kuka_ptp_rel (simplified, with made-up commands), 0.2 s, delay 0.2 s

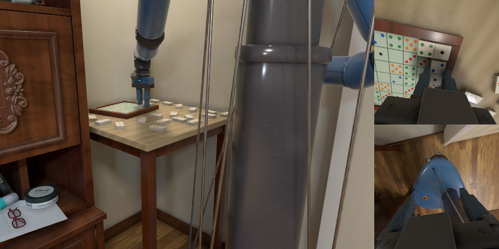R joints -4 -48 136 0 -88 54, 153 -210 799, 0 0 -100, -76 -65 0, 94. L joints 4 46 37 0 -83 -41, 677 254 820, 0 0 -100, -60 -80 0, 28. Torso joints 678. Base. Camera -658 281 1078, 95 -17 -26, -17 -99 2

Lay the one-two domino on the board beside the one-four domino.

R: PTP_REL {A1 -0.12, A2 0.04, A3 -0.01, A4 -0.01, A5 -0.05, A6 0.11}
L: PTP_REL {A1 -0.04, A2 0.03, A3 -0.07, A4 0.01, A5 0.09, A6 0.03}
L: GRIP(43.2)
